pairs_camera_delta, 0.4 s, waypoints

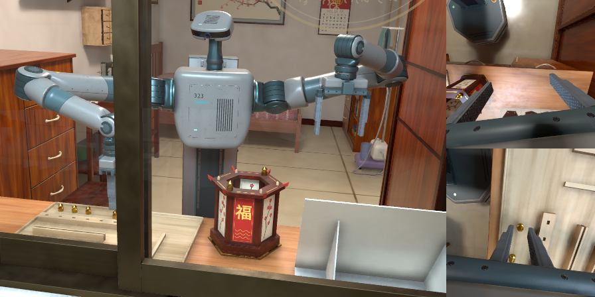R -346 176 1469, -4 96 28, -15 28 -95, 32. L 360 -53 1420, -4 96 28, 100 3 6, 128. Base. Camera 655, 4 -96 -28

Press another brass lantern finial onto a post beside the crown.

R: position x=-2 y=+15 z=+5 rotation rx=-0.1 ry=+0.0 rz=+0.0 | L: position x=+0 y=+0 z=+0 | base forward=+0 left=+0 turn_left=+0.0
